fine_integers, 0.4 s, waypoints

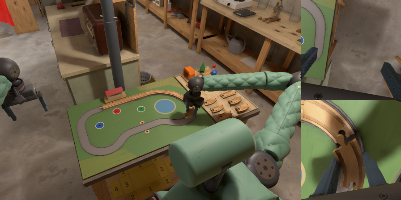R 571 -304 64, 0 0 -100, -87 -50 0, 39. L 618 484 363, 0 0 -100, -1 100 0, 110. Base. Camera -121 265 965, 67 -29 -68, -41 -91 -2
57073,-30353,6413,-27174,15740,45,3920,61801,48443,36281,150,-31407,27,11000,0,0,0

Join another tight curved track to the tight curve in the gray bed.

57103,-30325,4901,-27173,15746,43,2523,61871,48468,36226,21,-31405,3,11000,11,33,-1
